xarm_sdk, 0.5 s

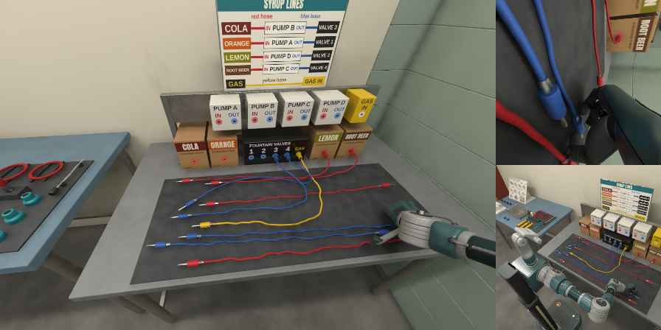R 410 -579 5, -7 -71 -70, 100 -5 -5, 17, tips 17 25 106, 17 69 108, 6 44 74, -10 40 66, -22 39 59. Base. Head -6 41. Camera 135 -13 563, 75 -8 -66, -10 -99 0
arm.set_servo_cartesian([409.8, -579.3, 4.8, -176.2, 45.2, 90.0])
arm.set_gripper_position(147)
arm.move_thumb(17.3, 24.9, 106.3)
arm.move_index(17.0, 69.2, 107.5)
arm.move_middle(6.2, 43.8, 74.5)
arm.move_ring(-9.5, 40.1, 66.0)
arm.move_little(-21.7, 39.3, 59.0)
base.move(0.0, 0.0, 0.0)
head.move(-5.9, 41.0)

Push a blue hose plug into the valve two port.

arm.set_servo_cartesian([411.5, -579.3, 3.0, -176.2, 45.2, 90.0])
arm.set_gripper_position(153)
arm.move_thumb(17.2, 24.8, 106.3)
arm.move_index(17.1, 69.5, 107.7)
arm.move_middle(6.2, 43.8, 74.6)
arm.move_ring(-9.6, 40.5, 65.9)
arm.move_little(-21.5, 39.4, 58.9)
base.move(0.1, 0.0, 0.0)
head.move(-5.9, 41.1)
